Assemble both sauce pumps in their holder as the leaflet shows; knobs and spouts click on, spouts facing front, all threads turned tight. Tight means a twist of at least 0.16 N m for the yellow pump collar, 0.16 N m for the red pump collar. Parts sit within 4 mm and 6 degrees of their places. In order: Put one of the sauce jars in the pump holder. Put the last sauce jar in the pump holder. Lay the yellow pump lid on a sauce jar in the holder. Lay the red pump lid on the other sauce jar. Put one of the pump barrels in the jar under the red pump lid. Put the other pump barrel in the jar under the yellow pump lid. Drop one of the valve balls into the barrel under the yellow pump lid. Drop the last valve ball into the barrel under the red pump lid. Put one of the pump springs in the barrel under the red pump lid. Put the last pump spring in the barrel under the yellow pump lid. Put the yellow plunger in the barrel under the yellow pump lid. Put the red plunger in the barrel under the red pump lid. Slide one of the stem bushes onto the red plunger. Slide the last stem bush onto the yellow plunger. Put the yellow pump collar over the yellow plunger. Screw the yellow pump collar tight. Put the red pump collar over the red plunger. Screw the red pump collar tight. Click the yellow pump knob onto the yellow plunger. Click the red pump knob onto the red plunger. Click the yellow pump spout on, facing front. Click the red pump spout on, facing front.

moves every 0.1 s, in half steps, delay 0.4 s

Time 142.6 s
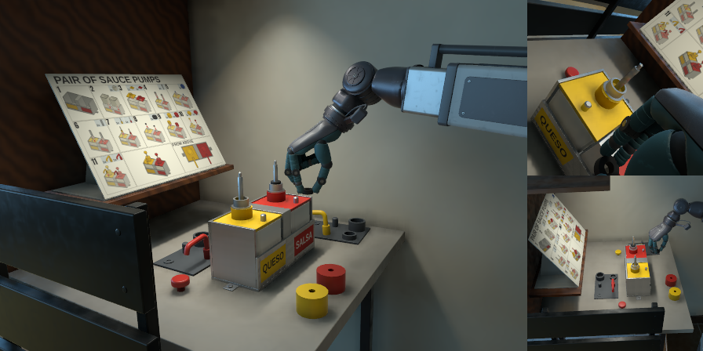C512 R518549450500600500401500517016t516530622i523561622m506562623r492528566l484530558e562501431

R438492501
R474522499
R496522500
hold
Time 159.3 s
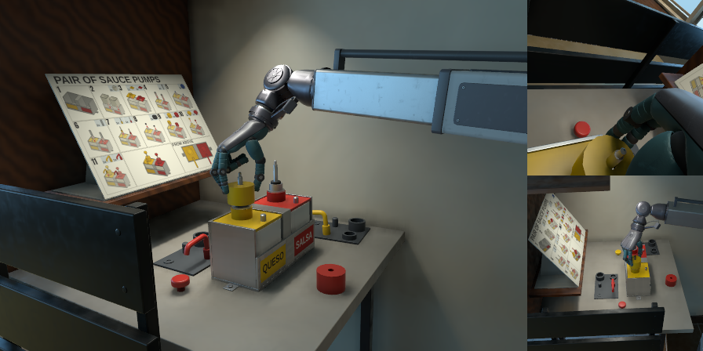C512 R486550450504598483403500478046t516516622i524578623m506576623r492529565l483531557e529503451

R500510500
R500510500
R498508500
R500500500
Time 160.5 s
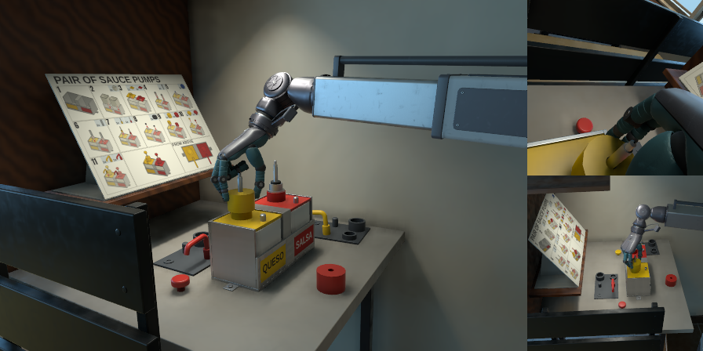C512 R486553450504598483403500478046t516515622i524578623m506576623r492529565l483531557e529506451

R502502502500566500500
R504502500500588500500
R504502500500606500500
R504502500502612502500
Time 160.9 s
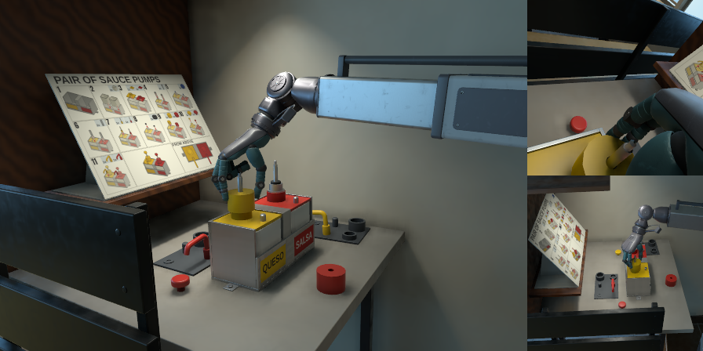C512 R486553450502598482400501492046t516515622i524578623m506576623r492529565l483531557e530506448

R504502498502614502500
R504502498500614500500
R502502498500614500500
R500502496502614500500
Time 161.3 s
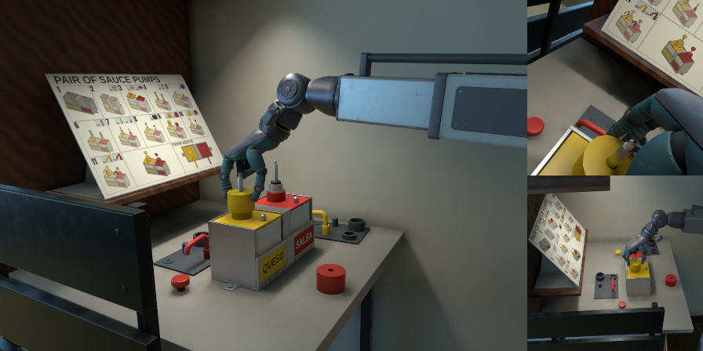C512 R487554450489598486425501566046t515516622i524578623m506576623r492529565l483531557e536506426

R498502496502614500500
R498502498500614500500
R496502498500612498500
R496502498500598498500
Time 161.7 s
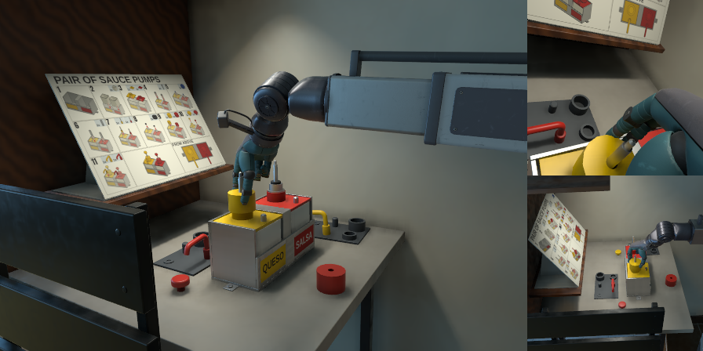C512 R488554450482598499501501600046t515516622i524578623m506576623r492529565l483531557e522506410

R496502498498578498500
R498500498498556498500
R498500500498536498500
R500500500498518498500
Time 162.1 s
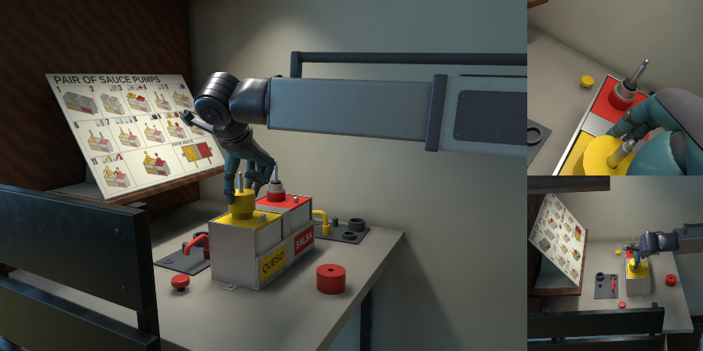C512 R487554449487598513573501568046t515516622i524578623m506576623r492529565l483531557e499506411

R500500500500506500500
R500500502500502500500
hold
Rt501521495i499491499m500488497
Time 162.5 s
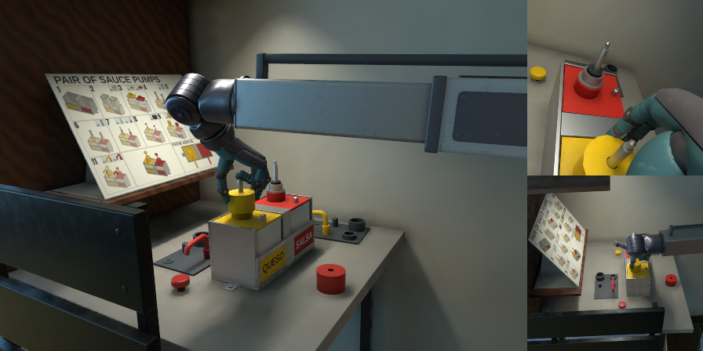C512 R487554449492598516590500544046t515516622i524578623m506576623r492529565l483531557e491506415

R500500500500502500500t500507499i499497500m500496499r500500499l500499500
R500500500500504500500t500499500i500501500m500501500r500500499l499500500
R500502502500502500500r499500500l500501500
R500502502500496500500t500499500r500500501l501501500
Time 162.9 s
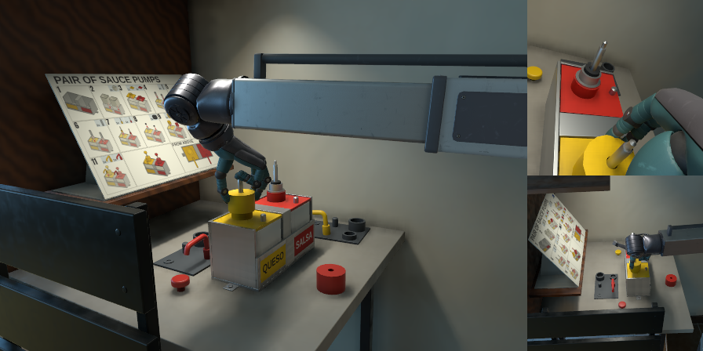C512 R487554449492598516590500543046t515516622i524578623m506576623r492529565l483531557e491506415

R500500502500490500500i500501500m500501500r500500501l501500500
R500500502500484500500t500497500i500503500m500503500r501500500
R500500502498466498500t500494500i499507500m500508500r500500503l500499504
R500500504495442494500t499494500i499506500l500499507
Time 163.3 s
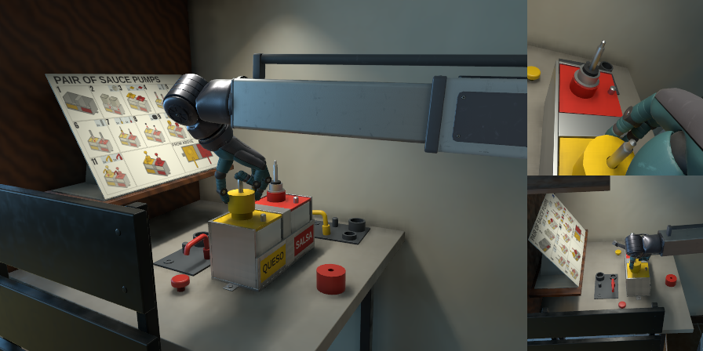C512 R487554449492598516591500542050t515514622i525579623m506578623r492529565l483532556e490506415

R501500506493418493500t500498500i499503500r499502509
R499500506493400491500m500501500l500501508
R498498504495392488500t500502500r499502506
R498498504499388488500
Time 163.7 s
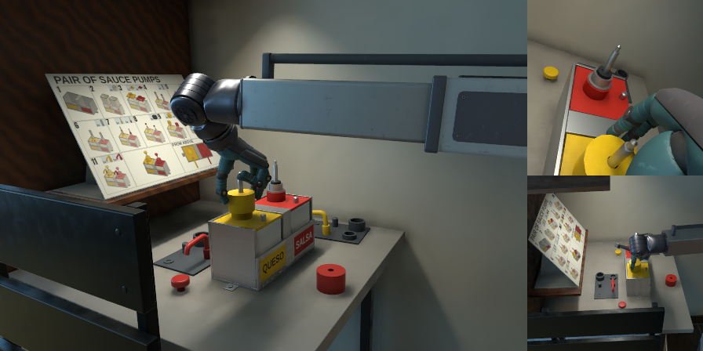C512 R487554449490599513580500560059t516509622i524584623m506583623r492529567l483531558e494506413

R496500504501388490500r500500502l500501502
R496500502503390490500r500500502l500501502
R498498500503390494500l500501502
R498498502502390498500l500501502
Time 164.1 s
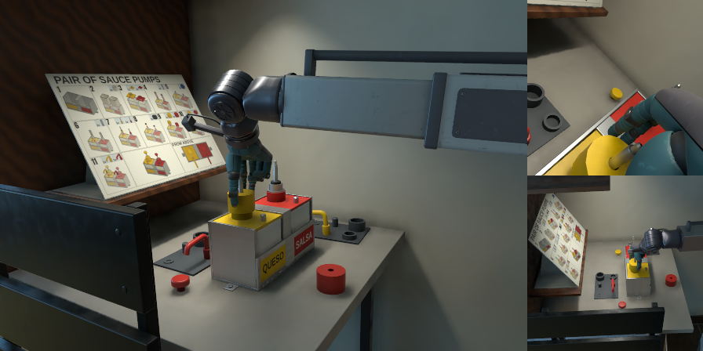C512 R487554450494600500507500600061t515509622i524586623m506586623r491531576l483531567e514505410

R498500502500390500500l500500502
R498500502500390502500
R498498502500388502500
R498498502498390500500l500500501
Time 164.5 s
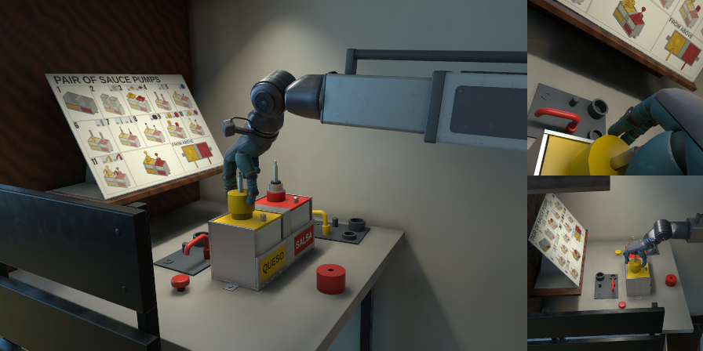C512 R487554449501600500431501572061t515510622i524586623m506586623r491531578l482532569e529505419

R498498500498402500500
R498500500496414500500
R498500500496436500500
R498498500498460500500
